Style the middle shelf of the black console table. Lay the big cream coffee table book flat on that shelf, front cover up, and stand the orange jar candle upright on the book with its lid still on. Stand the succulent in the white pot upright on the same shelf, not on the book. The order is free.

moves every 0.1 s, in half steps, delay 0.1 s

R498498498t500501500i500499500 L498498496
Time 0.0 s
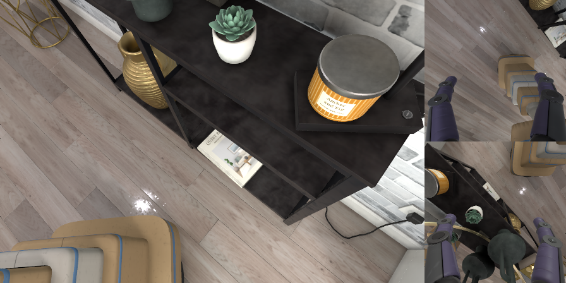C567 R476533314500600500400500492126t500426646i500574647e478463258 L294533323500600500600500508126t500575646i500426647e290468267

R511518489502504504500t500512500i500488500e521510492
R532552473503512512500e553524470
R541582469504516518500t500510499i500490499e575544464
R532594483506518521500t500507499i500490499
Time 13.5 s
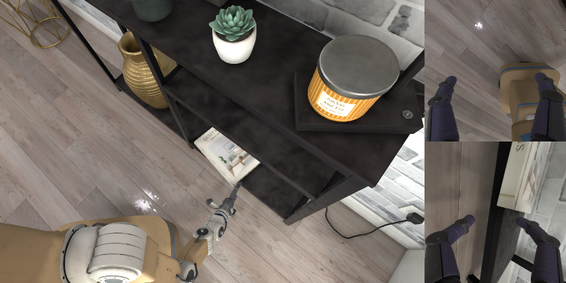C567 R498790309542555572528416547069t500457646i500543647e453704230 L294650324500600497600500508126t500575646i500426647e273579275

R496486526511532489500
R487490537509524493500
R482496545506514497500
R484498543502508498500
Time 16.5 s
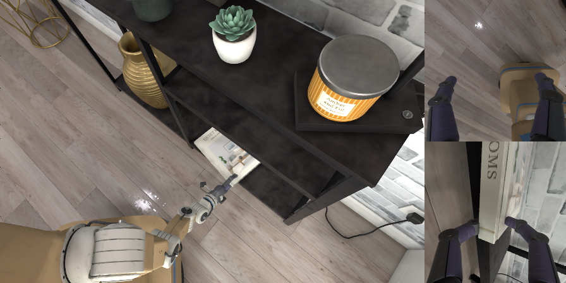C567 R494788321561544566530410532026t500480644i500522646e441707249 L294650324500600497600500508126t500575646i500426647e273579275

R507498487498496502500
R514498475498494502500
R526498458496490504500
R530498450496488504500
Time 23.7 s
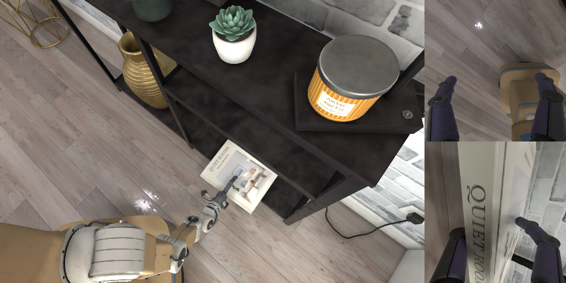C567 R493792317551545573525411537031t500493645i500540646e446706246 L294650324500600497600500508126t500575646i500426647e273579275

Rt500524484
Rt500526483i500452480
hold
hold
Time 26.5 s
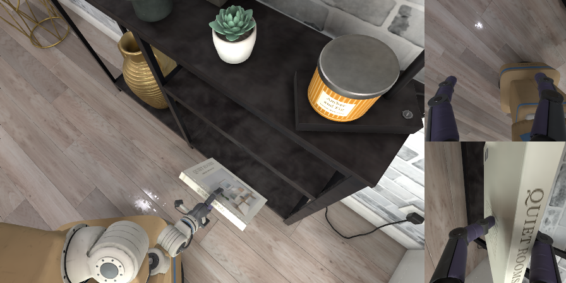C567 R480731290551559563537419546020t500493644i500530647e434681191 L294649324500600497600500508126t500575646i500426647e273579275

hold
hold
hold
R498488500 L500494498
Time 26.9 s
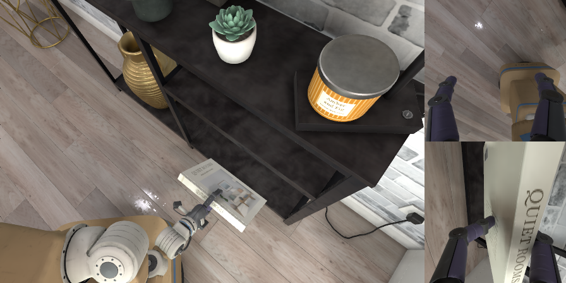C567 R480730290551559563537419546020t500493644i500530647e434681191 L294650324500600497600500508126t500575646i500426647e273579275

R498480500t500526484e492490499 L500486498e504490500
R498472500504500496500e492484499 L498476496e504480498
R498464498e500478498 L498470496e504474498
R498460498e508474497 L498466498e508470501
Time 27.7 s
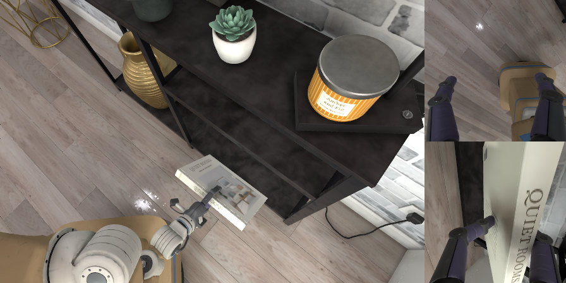C567 R480719291551558563537419545021t500493644i500530647e436673190 L294637323500600498600500508126t500575646i500426647e275569273

R498444498504500496500e490466499 L498452498e516458499
R498448500e492466499 L500454498e512460499
R498452498e494466499 L500458498e510462501
R498448498504500496500e494464499 L500454498e510460499
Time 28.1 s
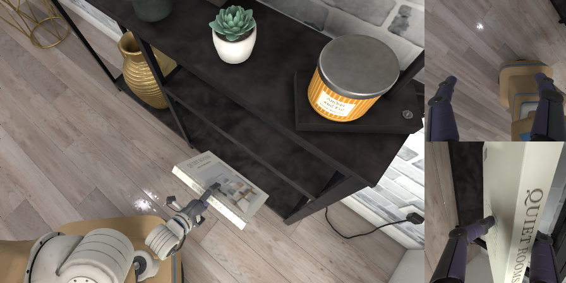C567 R480709291551558564536418545021t500493644i500530647e435666190 L294627323500600498600500508126t500575646i500426647e278559272

R498446498e494464499 L498454498e512460499
R498444498e492466499 L498452498e512460499
R498448498e492466501 L498458498e510462501
R500450498e494464501 L498458498e510462501
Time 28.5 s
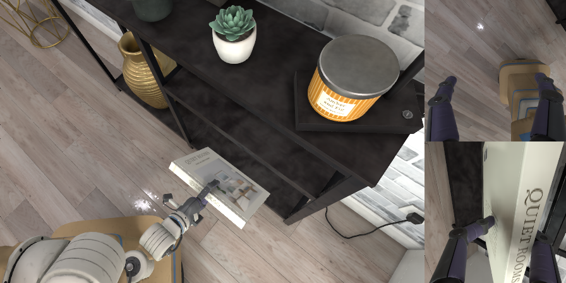C567 R480698291551557564536418545021t500493644i500530647e435657190 L294616323500600498600500508126t500575646i500426647e280548272

R500448498e494464501 L498456498e512460501
R498448498e494464499 L498454498e512460499
R498450498e494464499 L498458498e510462501
R498452498t500526485i500460480e494464499 L498458498e510462501
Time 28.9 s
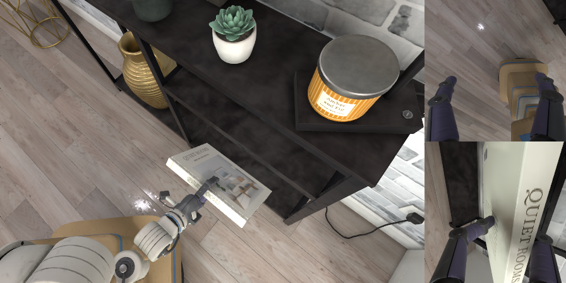C567 R480690291551557564536418544021t500493644i500530647e434651190 L294609323500600498600500508126t500575646i500426647e282542271

R498450498e494464499 L500458498e510462501
R498452496e496464500 L500460496e510464501
R498450498e496464500 L498458498e510462501
R498446498e494464501 L498454498e514462501
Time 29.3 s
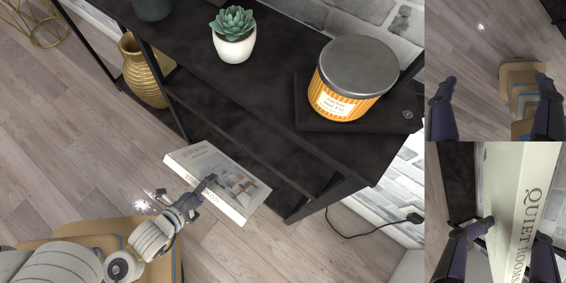C567 R480681291551557564536418545021t500492645i500530647e434642190 L294599323500600498600500508126t500575646i500426647e284531271

R498450498e494464501 L498458498e512464501
R498454498e496464502 L498462498e510464501
R498452498e496464502 L498460498e512464501
R498448498e494464501 L498456498e512462501
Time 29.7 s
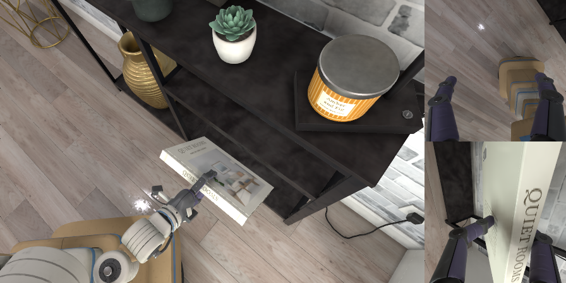C567 R480674291551557564536418545021t500492645i500529647e433636190 L294592323500600497600500508126t500575646i500426647e285525270

R498452496e496464502 L498460496e510464501
R498452496e496464502 L498460496e512464501
R498454498e496464502 L498460498e512464503
R498452498e496464502 L498460498e510464503
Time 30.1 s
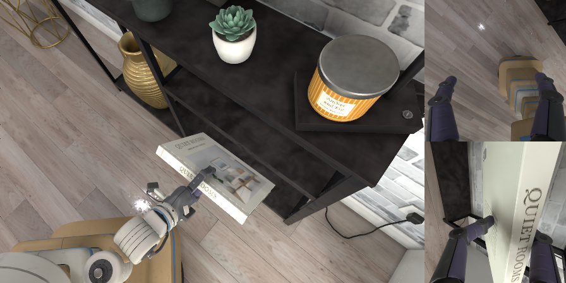C567 R480665291551557564536418545021t500492645i500529647e433629190 L294583323500600497600500508126t500575646i500426647e287517270

R498452498e496464502 L498460498e510464503
R498452496e500464502 L498462498e510464503
R498452496e506464501 L498460498e512462501
R498454498e510466501 L498462496e510464501
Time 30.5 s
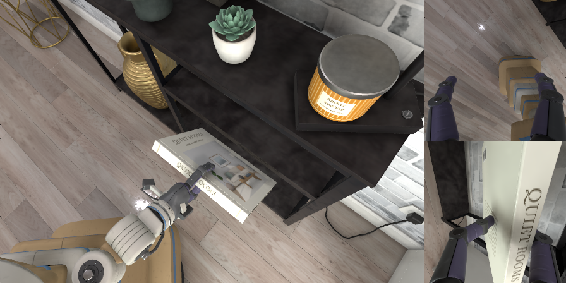C567 R480657290551557564536418545021t500492645i500529647e433621190 L294575324500600497600500508126t500575646i500426647e289509269

R498456498e510466501 L498464496500500500500e508466503
R498452498e508464501 L498462498e510464503
R498452496e504464502 L498460498e512462501
R498454496e500464502 L498460498e508462501
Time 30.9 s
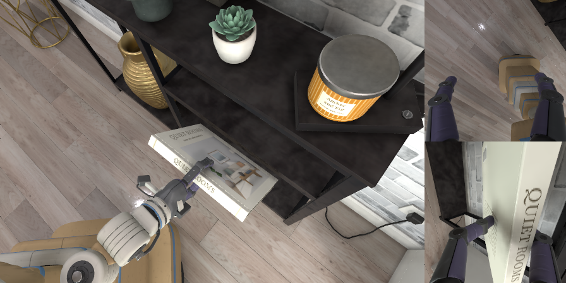C567 R480649291551557564536418545021t500492645i500529647e435614190 L294568324500600497600500508126t500575646i500426647e290502269

R498462496e500464502 L498468496e502466502
R498466498e502466502 L498476498e498468502
R498476496e500476502 L496486498e500480502
R496484496e502488502 L496492496500500498500e502490504
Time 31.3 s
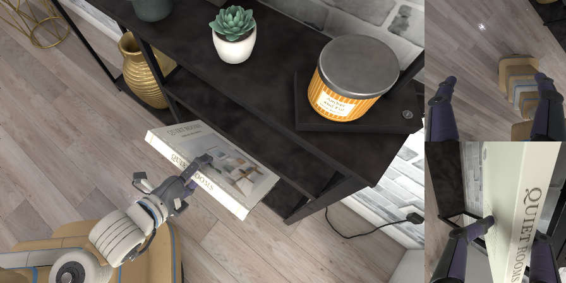C567 R480643290551557564536418544021t500492645i500529647e436607190 L294562324500600497600500508126t500575646i500426647e291494268

Re500498504
L498496498500500500500
L498496498
hold
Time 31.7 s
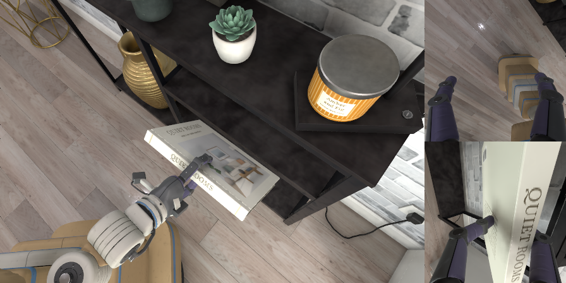C567 R480643290551557564536418545021t500492645i500529647e437605189 L294562324500600497600500508126t500575646i500426647e290493268

hold
R510484503507500493500
R525478508515498487500
R541472516522496482500
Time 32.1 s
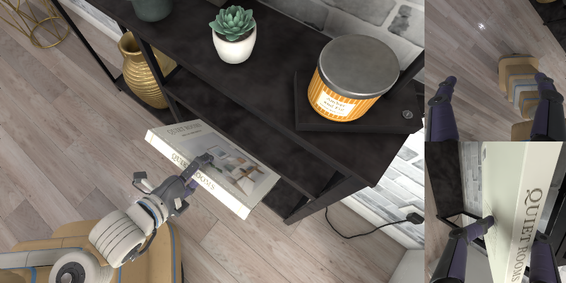C567 R482642292553553566533415542021t500492645i500529647e440605189 L294562324500600497600500508126t500575646i500426647e291493268

R549472518526496480500t500526485i500461479
R552480523526496480500
R554490525524498480500
R554502527522500482500
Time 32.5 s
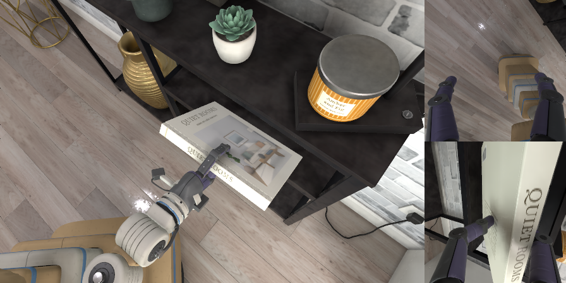C567 R492639296556538574523408531021t500492645i500529647e448605189 L294562324500600497600500508126t500575646i500426647e291493268

R552508528521500484500
R550516528519500486500
R548520528517502487500
R546528526517502487500
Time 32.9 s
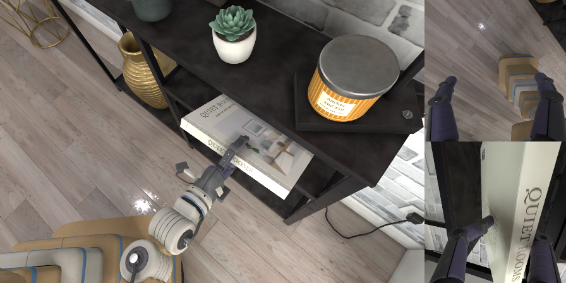C567 R503644303558524578514403519021t500491645i500529647e455608195 L294562324500600497600500508126t500575646i500426647e291493268

R538532519515502487500
R523540508511502491500
R506550499
R495552492
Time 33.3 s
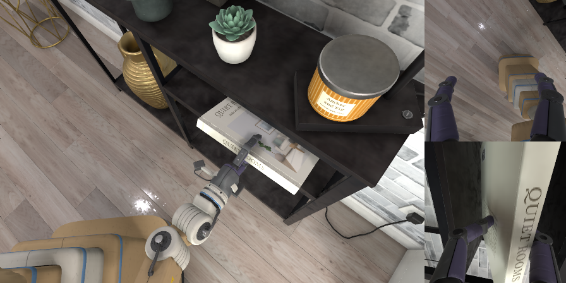C567 R510653307560515578509401512021t500491645i500529647e456612205 L294562324500600497600500508126t500575646i500426647e291493268

R493550491
R493548491
R495540494t500529483i500465482
R496528496500500500500
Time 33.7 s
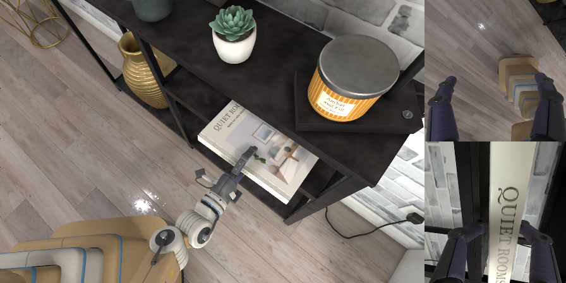C567 R509665306560514578508401511020t500488647i500524643e453615212 L294562324500600497600500508126t500575646i500426647e291493268

R496518498t500532481i500469485
R496508498
hold
Rt500535478i500470487
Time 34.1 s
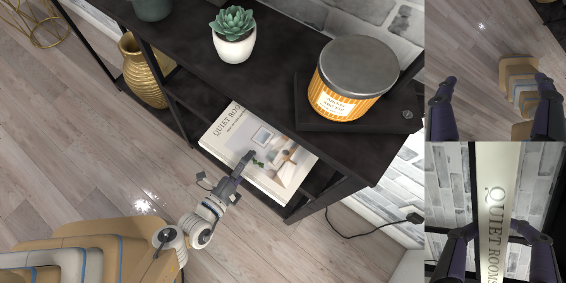C567 R509669305561513578508401510020t500487648i500523642e452616217 L294562324500600497600500508126t500575646i500426647e291492268

hold
R498494498504500498500
hold
Rt500533479i500470488
hold
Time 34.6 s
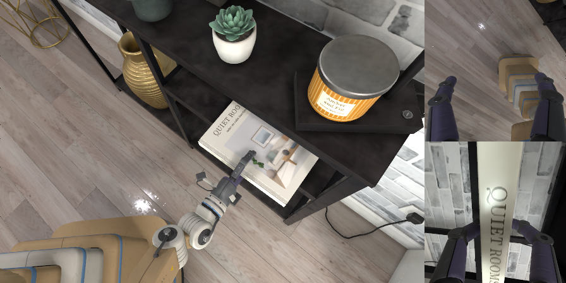C567 R509669305561511579507401509020t500488647i500524642e451616218 L294562324500600497600500508126t500575646i500426647e291493268

hold
R498496500496500502500t500518492i500484496
Rt500500501i500499500
Rt500498500i500502500
Rt500496499i500504500
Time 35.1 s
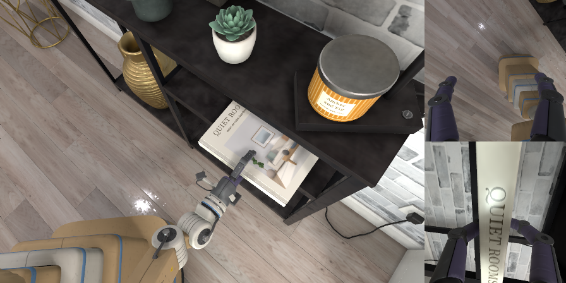C567 R508669305561513578508401511023t500485648i500525642e452616217 L294562324500600497600500508126t500575646i500426647e291492268

R500498500t500486498i500511502
Rt500472497i500523504
Rt500478498i500517503
Rt500489499i500508502
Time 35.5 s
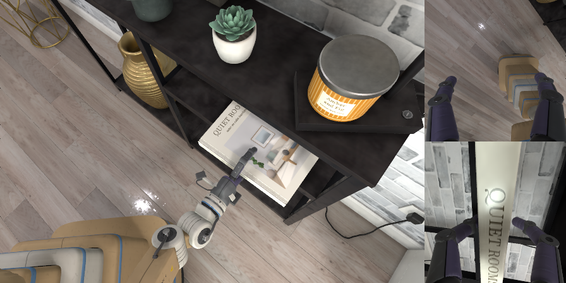C567 R508669306561513578508401511066t500461646i500543646e452616217 L294562324500600497600500508126t500575646i500426647e291493268

Ri500497500
Ri500494501
Rt500501500
hold
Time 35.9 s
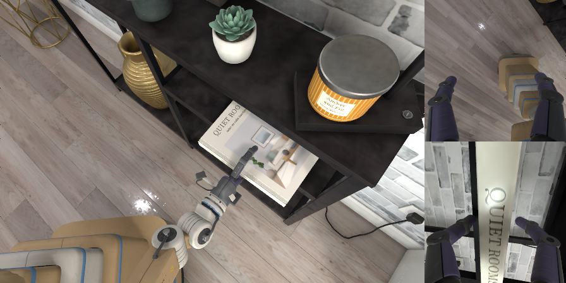C567 R508669306561513578508401511064t500460646i500541646e452616217 L294562324500600497600500508126t500575646i500426647e291493268

R489494485498500502500i500499500
R469492463496500504500
R456492446
R453490442
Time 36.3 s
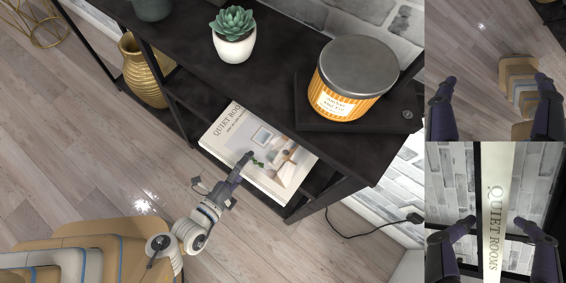C567 R504669301560516578510401513062t500460646i500539647e450615212 L294562324500600497600500508126t500575646i500426647e291493268

R454480448500500500500
R459464462496500504500
R473454484489500507500
R489452509487500511500
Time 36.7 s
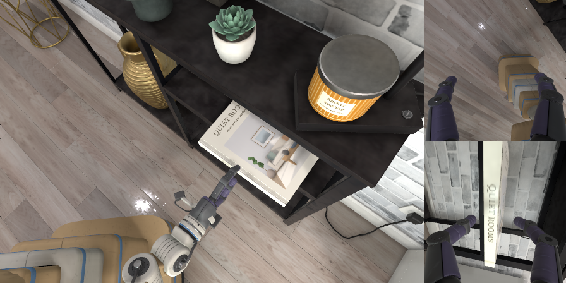C567 R495663291560522577513402517062t500460646i500539647e446609196 L294562324500600497600500508126t500575646i500426647e291493269

R506460525491500509500
R516476527
R522490528
R527496532500500500500
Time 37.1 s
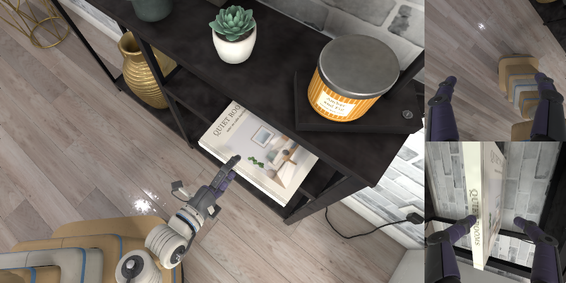C567 R497658297559528576517404522062t500460646i500539647e449609196 L294562324500600497600500508126t500575646i500426647e291493269

R533496537
R539496541t500501501
R539496541
R535496539
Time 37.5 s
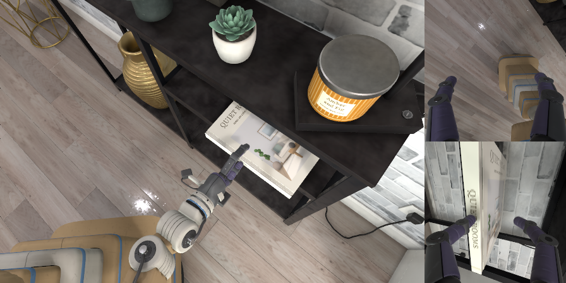C567 R503658303559528576517404522064t500459646i500539647e452611201 L294562324500600497600500508126t500575646i500426647e291493269

R529496533
R526496526t500503500
R521496518
Rt500504500
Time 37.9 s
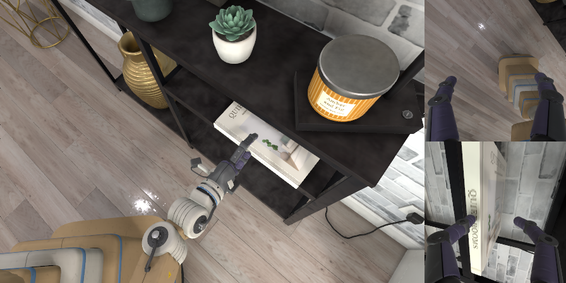C567 R508658309559529576518404522064t500459646i500539647e456613207 L294562324500600497600500508126t500575646i500426647e291493269

hold
hold
R486492481502500500500t500490501i500512500
R469486463506500503500t500477500i500523500
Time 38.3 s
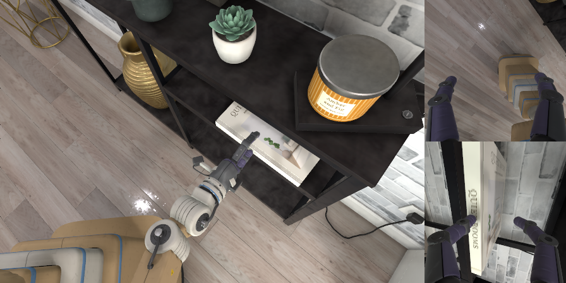C567 R508658310559528576517404522063t500460646i500539647e456613208 L294562324500600497600500508126t500575646i500426647e291493269

R463470463513502511500t500477499
R466452477522504522500t500487499
R473442492526504526500t500497499
R478440498528504526500
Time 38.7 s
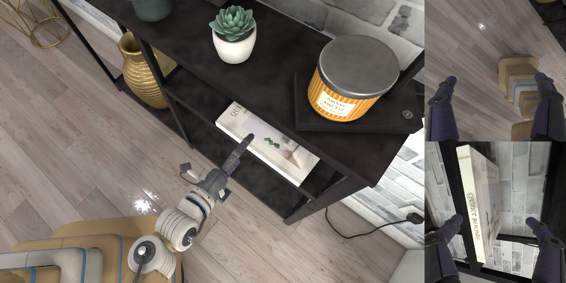C567 R500649303557527578531406510108t500437646i500561647e451610198 L294562324500600497600500508126t500575646i500426647e291493269

R484440501528504526500
R484442503526502528500
R484444505526502528500e503492484
R486444505526502528500
